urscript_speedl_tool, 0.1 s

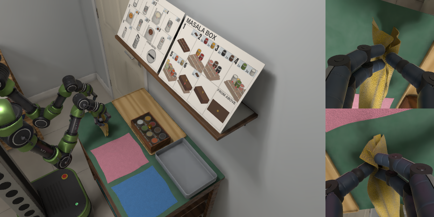R -366 1215 1037, 4 100 3, -91 5 -41, 0, tips 0 -15 143, 12 1 143, -12 -3 145. L -472 1215 1200, 5 100 3, 74 -5 67, 0, tips 0 17 144, 12 -2 144, -12 1 145. Base. Camera 1343, 0 72 69, 100 0 0

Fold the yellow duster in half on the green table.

speedl(in_tool([0.016, 0.098, -0.028, 0.00, 0.00, 0.00]), a=5) # right
rq_move(255) # right
set_thumb([0.000, 0.000, 0.000]) # right
set_index([0.000, 0.000, 0.000]) # right
set_middle([0.000, 0.000, 0.000]) # right
speedl(in_tool([0.015, -0.095, -0.029, -0.04, 0.03, 0.01]), a=5) # left
rq_move(255) # left
set_thumb([0.000, 0.000, 0.000]) # left
set_index([0.000, 0.000, 0.000]) # left
set_middle([0.000, 0.000, 0.000]) # left
set_base([0.000, 0.000, 0.00])
